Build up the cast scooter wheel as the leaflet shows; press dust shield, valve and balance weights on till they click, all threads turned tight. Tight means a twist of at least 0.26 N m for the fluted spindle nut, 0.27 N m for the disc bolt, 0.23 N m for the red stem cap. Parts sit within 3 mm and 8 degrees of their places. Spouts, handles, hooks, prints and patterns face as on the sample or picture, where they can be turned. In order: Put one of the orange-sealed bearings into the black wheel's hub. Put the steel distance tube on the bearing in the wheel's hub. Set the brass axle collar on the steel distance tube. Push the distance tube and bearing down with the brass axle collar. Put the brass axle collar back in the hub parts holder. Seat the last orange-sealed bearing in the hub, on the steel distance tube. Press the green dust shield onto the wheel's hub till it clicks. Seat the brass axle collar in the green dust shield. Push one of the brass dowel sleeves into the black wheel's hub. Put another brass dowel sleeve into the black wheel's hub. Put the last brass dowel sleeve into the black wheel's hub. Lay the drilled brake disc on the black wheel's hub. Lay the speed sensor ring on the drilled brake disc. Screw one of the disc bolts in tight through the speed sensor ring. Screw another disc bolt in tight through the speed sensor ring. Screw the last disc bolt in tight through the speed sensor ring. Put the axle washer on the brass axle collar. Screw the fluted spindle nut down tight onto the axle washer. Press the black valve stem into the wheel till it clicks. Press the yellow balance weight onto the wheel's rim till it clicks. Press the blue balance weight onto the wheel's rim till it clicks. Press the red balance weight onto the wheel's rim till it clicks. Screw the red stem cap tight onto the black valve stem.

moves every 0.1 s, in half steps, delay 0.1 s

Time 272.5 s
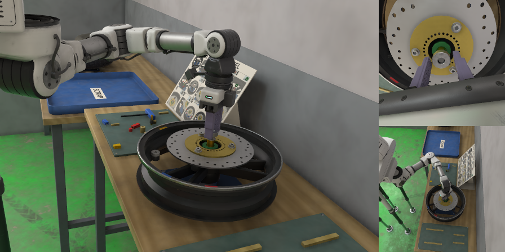C522 R524599464500600500539500592042e454554520

R498500499500414500500
R500500500500398500500
R500500500500394500500
R500500500500394500500
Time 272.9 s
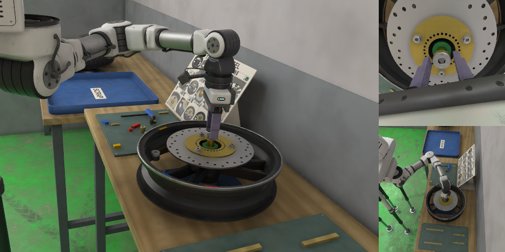C522 R524599463500600500470500595042e453551520

R500500500500394500500
R500500500500394500500
R500500500500394500500
R500500500500394500500
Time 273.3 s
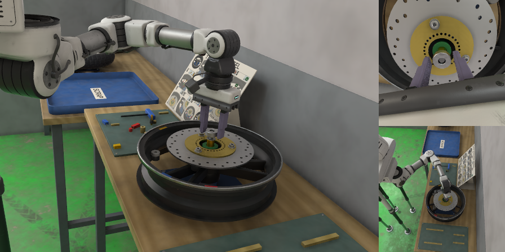C522 R524599463500600500410500545042e453547519

R500500500500394500500
R500500500500396500500
R500500500499396497500e496490499
R500500500500394500500
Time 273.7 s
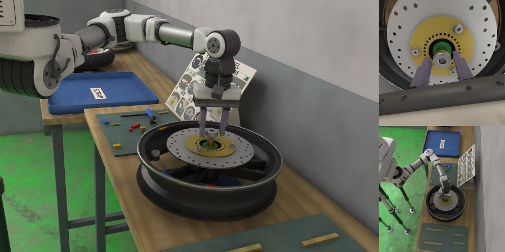C522 R524599463501600500405501467042e452544519

R500500500500394500500
R500500500500394500500
R499500502500394500500
R500500500500394500500
